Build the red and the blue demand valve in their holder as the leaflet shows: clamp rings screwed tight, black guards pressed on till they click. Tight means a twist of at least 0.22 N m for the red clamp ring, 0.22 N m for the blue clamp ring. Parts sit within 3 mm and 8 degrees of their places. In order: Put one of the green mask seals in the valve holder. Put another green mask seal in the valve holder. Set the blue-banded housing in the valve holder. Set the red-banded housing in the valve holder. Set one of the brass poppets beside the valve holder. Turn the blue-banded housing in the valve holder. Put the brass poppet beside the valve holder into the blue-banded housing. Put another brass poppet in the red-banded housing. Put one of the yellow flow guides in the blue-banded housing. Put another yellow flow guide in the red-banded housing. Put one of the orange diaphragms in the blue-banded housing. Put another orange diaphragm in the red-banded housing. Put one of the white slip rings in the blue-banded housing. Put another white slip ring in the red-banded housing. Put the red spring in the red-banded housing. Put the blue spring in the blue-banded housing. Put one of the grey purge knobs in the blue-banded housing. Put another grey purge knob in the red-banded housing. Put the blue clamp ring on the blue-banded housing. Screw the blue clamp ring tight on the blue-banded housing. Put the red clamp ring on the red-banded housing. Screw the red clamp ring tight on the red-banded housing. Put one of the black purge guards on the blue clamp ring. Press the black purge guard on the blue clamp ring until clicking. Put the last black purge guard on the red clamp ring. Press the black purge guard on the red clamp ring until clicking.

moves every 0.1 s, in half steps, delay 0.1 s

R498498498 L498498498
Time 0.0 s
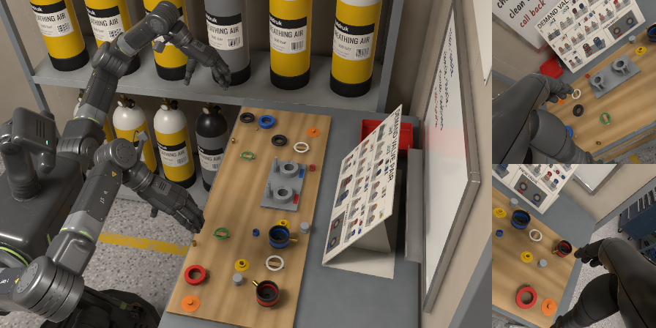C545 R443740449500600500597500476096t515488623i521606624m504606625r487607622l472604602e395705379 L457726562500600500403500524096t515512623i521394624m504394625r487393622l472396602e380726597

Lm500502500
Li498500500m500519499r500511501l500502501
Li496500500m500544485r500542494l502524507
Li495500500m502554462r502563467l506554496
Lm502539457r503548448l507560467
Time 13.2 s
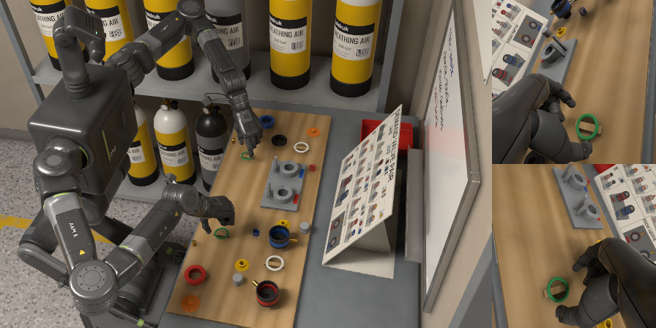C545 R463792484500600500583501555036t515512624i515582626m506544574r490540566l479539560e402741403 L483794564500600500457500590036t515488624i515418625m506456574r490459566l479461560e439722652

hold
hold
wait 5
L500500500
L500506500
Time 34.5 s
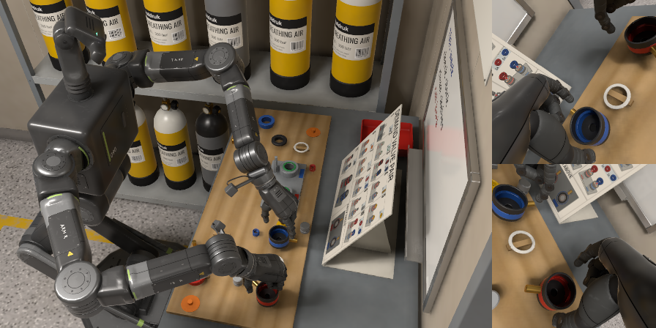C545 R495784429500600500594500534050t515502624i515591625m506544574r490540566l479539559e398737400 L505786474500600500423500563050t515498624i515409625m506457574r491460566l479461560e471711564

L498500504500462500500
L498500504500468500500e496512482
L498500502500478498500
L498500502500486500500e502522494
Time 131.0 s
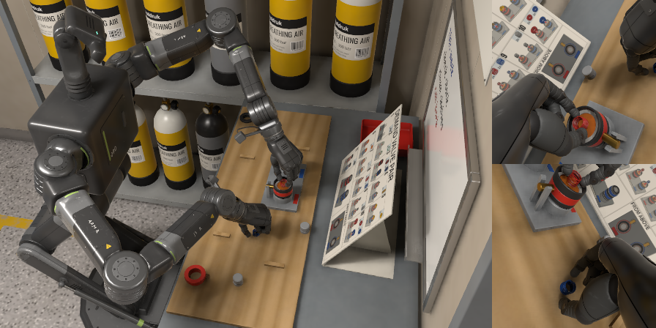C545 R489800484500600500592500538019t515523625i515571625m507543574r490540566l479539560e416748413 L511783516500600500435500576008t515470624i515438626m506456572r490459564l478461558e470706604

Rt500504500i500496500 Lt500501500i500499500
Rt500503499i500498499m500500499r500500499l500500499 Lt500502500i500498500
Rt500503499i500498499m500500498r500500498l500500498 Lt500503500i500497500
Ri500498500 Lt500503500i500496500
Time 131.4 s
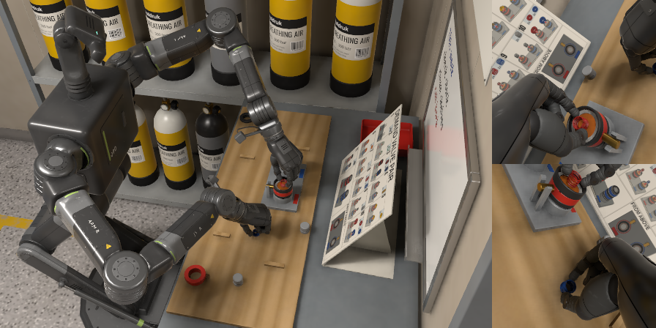C545 R489800484500600500592500538008t515530624i515564625m507543574r490540566l479539559e416748413 L511783516500600500435500576010t515471624i515436626m506456572r490459564l478461558e470706604

Rt500502500m500500498 Lm500500501r500500501l500500501
Rr500501499 Lm500500502r500500502
R498492502 L498494500l501500501
R498484502 L498486500l501500501
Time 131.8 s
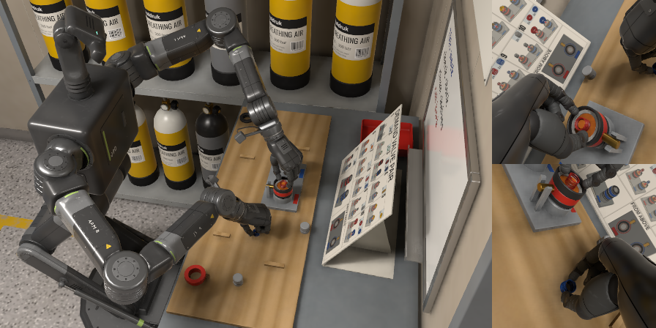C545 R489800484500600500592500538007t515531624i515564625m507543572r490541564l479539558e416748413 L511783516500600500435500576014t515473624i515433626m506457573r490459565l478461559e470706604

R500470504 L500472504m500500501
R502452508 L504456508r500501500
R509436526 L517444522
R521426551 L535438541
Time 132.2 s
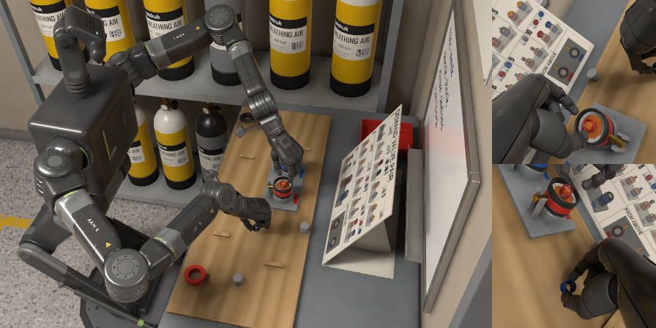C545 R489794485500600500592500538007t515531624i515564625m507543572r490541564l479539558e417746413 L512777517500600500435500576014t515474624i515432626m506457574r490460566l479461559e469704605

R532430573 L551444559500498500500e485492538
R542442589e572470568 L560454570
R544456597e572472578 L564468576
R546466599i500498500 L564476578
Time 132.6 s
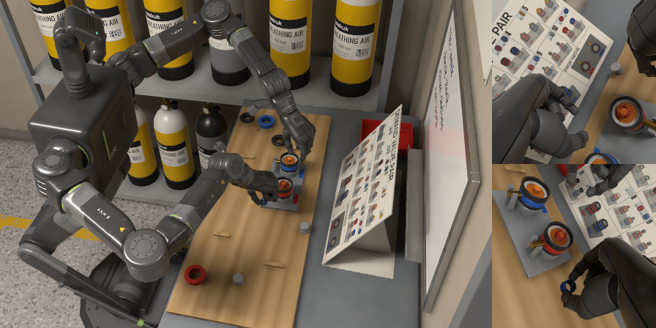C545 R496781500500600500592500538007t515531624i515564625m507543572r490541564l479539558e428740422 L522767529500600500435500576014t515474624i515432626m506457574r490460566l479461559e466702612

R546474601 L564482578
R546480601 L566486576
R546486601t500502499i500497499 L566492576502498500500
R547490603 L568496576e506524500
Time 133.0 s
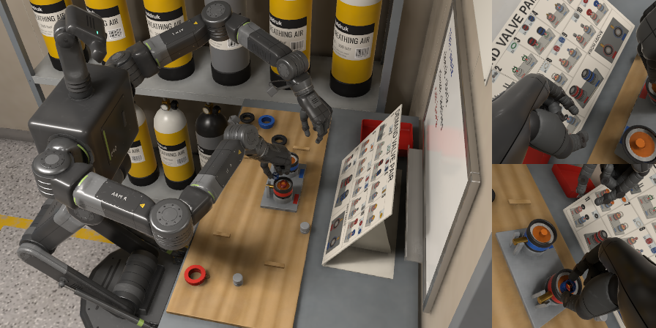C545 R506777520500600500592501538007t515531624i515563626m507543572r490541564l479539558e441737441 L536764544500600499435500576014t515474624i515432626m506457574r490460566l479461559e466708618

R544496595t500503500 L562500570e506524494
R538502583e524486593 L553504561e508522490
R528510563i500498500e514482572 L539508545
R517510538e507484546 L525508529
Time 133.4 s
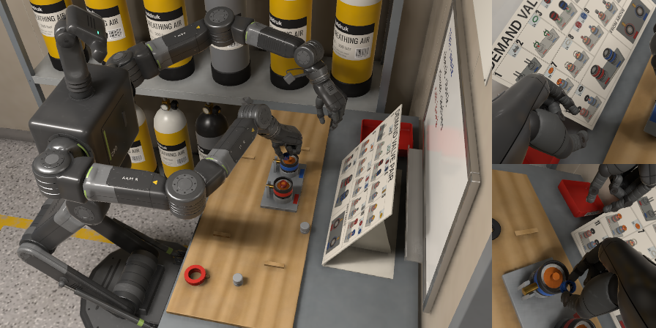C545 R515777539499600500592501538007t515531625i515563625m507543571r490541564l479539558e448735462 L548766558499600500434500575014t515474624i515432626m506457574r490460566l479461559e467713617

R508508518e503492526 L512508514
hold
hold
hold
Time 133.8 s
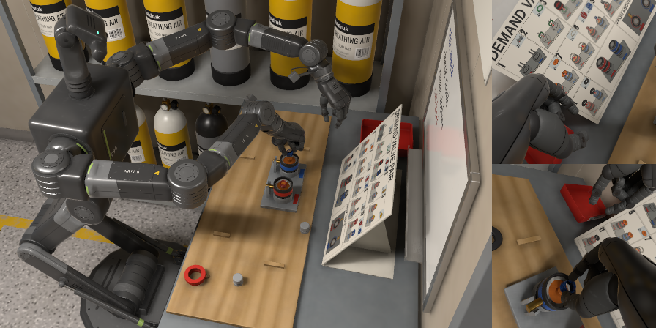C545 R517779543500600500592500538007t515532625i515563626m507543571r490541564l479539558e449733468 L551767561500600500434500575014t515474624i515432626m506457574r490460566l479461559e468715616

R498498500
hold
hold
hold
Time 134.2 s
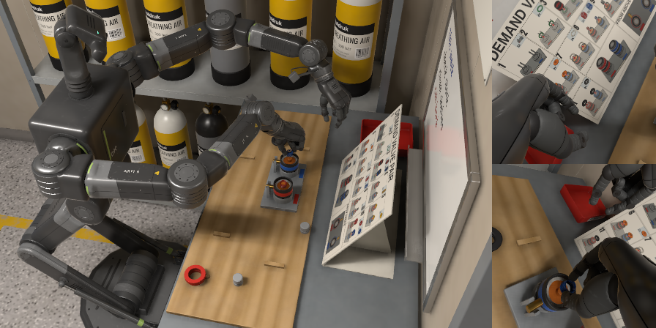C545 R517779543500600500592500538007t515532625i515563626m507543571r490541564l479539558e449733468 L551767561500600500434500575014t515474624i515432626m506457574r490460566l479461559e468714616

R496496496 L496496496
hold
L496496496
R498498498
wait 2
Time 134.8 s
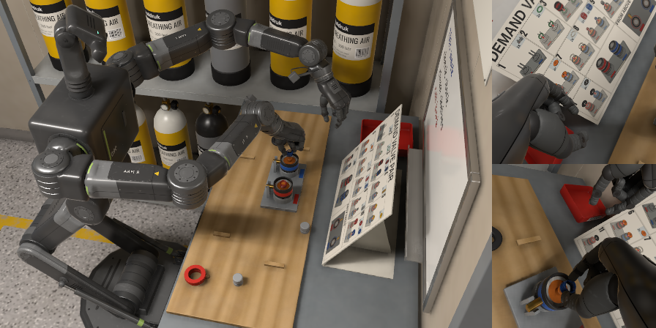C545 R517779543500600500592500538007t515532625i515563626m507543571r490541564l479539558e449733468 L551767561500600500434500575014t515474624i515432626m506457574r490460566l479461559e468714616

R498500498
R498504496
R498508496
R498510496
R496510498
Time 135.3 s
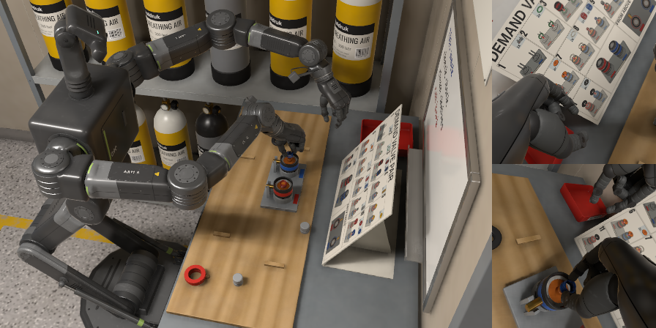C545 R517780543500600500592500538007t515532625i515563626m507543571r490541564l479539558e449733468 L551767561500600500434500575014t515474624i515432626m506457574r490460566l479461559e468714616

R496510498
R496510500
R498508500
R498504500 L498496498
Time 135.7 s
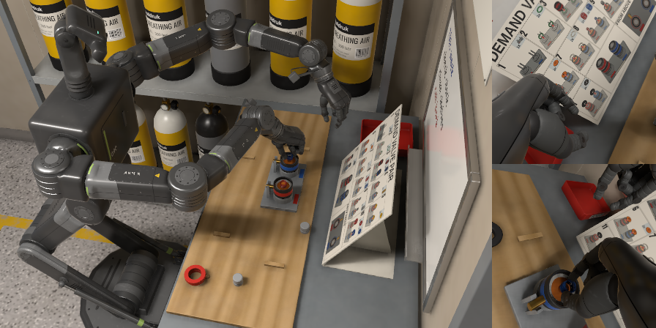C545 R517782543500600500592500538007t515532625i515563626m507543571r490541564l479539558e448735468 L551767561500600500434500575014t515474624i515432626m506457574r490460566l479461559e468714616

R498502498
hold
hold
hold
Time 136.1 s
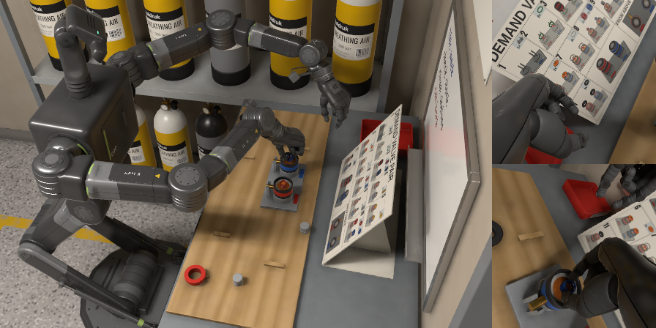C545 R517784543500600500592500538007t515532625i515563626m507543571r490541564l479539558e448735468 L551767561500600500434500575014t515474624i515432626m506457574r490460566l479461559e468714616

Rt500501499i500498499 Lt500503500i500498500
Rt500501500i500499500 Lt500507500i500493500
Rt500499500i500501500
Rt500499500i500502500
Rt500498500i500502500
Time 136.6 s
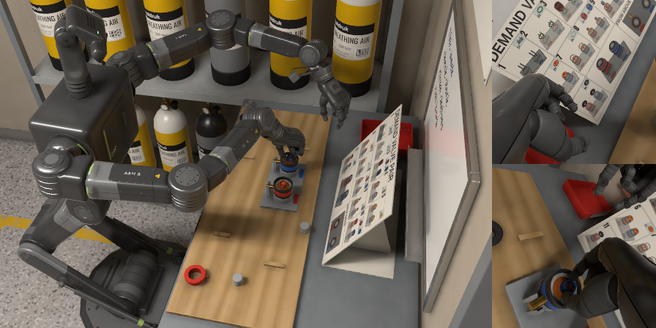C545 R517784543500600500592500538008t515531625i515564626m507543571r490541564l479539558e448735468 L551767561500600500434500575024t515480624i516426626m506457574r490460566l479461559e468714616

Rt500497500i499503500
Rt500496500m500500501r500500501l500500501
Ri500502500m500500502r500500502
Rl500500501
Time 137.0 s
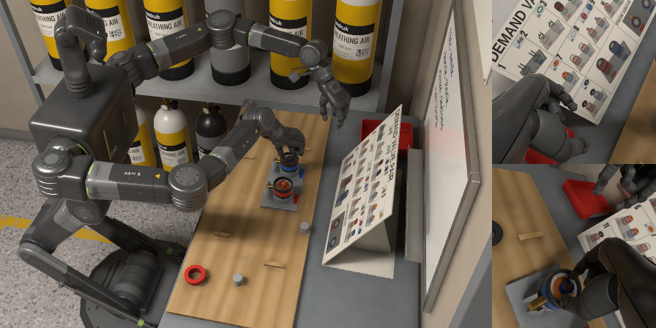C545 R517784543500600500592500538013t514527625i515567626m507543572r490541564l479539558e448735468 L551767561500600500434500575024t515480624i515425626m506457574r490460566l479461559e468714616

Rl500500501
Rm499500501 L496496498
R498490498i500499500 L494492492
R496480496r500499501 L490488482500504500500
R489474478t501500500 L485486462500510500500
R479474455 L477486443500514498500
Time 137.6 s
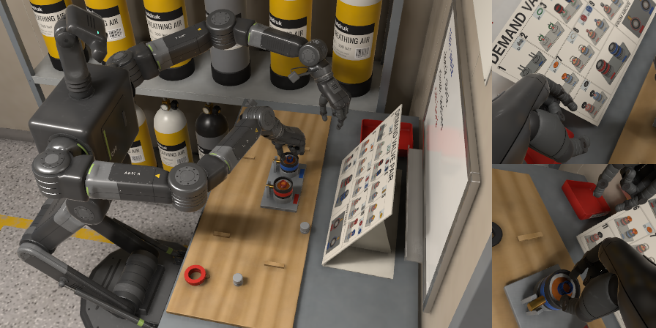C545 R517782542500600500592500538014t514526625i515567626m506543574r490540566l478539559e448735468 L550766560500600500435500576024t515480624i515425626m506457574r490460566l479461559e468714616

R468478425e486490422 L468490419500518500500
R458484407e476492403 L462494401500522500500
R453492393e469498395 L457498389500526500500
R453496393e461502397 L457502387500526500500
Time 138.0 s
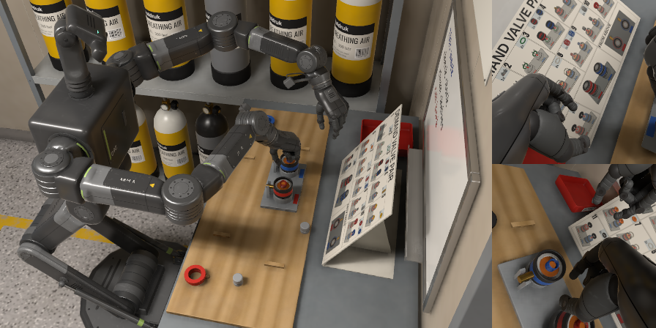C545 R512778530501600500592499538014t515526625i515567626m506543574r490540566l478539559e446733453 L545764545500600500444500583024t515480624i515425626m506457574r490460566l479461559e470713610

R453498391e452504399 L457508389500526500500
R453498393e446502405 L459512391500526500500
R453500393e438500406 L459518391500526500500
R451502391 L459522389498526500500
